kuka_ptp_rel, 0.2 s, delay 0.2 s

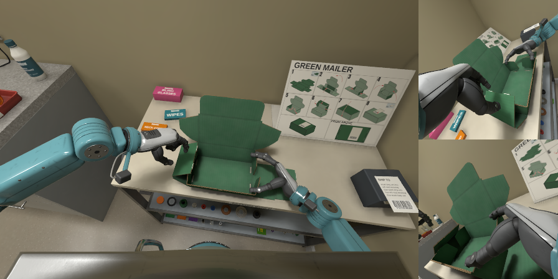R joints -15 23 -8 95 124 -35 -33, 371 -146 81, 16 96 -21, 99 -14 10, 96, tips 22 -14 121, 21 109 122, 9 113 122. L joints 33 51 -50 126 55 -48 11, 383 94 172, 3 -27 -96, -62 75 -23, 25, tips 15 -19 124, 16 -75 125, 6 -43 74. Torso joints 378. Base. Head 0 54. Camera 117 0 624, 58 0 -81, 0 -100 0

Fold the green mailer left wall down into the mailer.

R: SET_thumb({thumb_x 0.6, thumb_y 2.2, thumb_z 1.3})
R: SET_index({index_x 0.2, index_y -1.6, index_z 1.2})
L: PTP_REL {A1 1.01, A2 1.06, A3 1.26, A4 -7.26, A5 18.03, A6 -2.34, A7 -22.54}
L: GRIP(25.4)
